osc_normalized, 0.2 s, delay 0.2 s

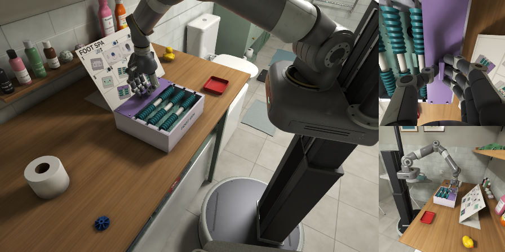R 627 -106 134, 1 -1 -100, 95 -32 1, 8, tips 0 -18 176, 30 12 178, 0 14 178, -30 13 178. Base. Camera 317 683 731, 10 -71 -69, -98 -19 6

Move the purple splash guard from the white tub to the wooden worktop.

[-0.025, -0.099, 0.133, 0.000, 0.000, 0.000, 1.00, 0.000, 0.000, 0.000, 0.000, 0.000, 0.000, 0.000, 0.000, 0.000, 0.000, 0.000, 0.000, 0.000, 0.000, 0.000]
